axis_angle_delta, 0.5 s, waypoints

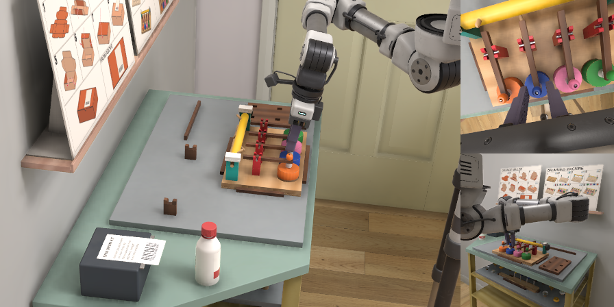R 531 170 89, 17 4 -98, 18 -98 0, 29. Base. Camera 226 1707 953, 24 -83 -50, -95 -31 4

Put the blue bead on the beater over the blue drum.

position: 0.0 0.0 7.0; gripper: 5.0
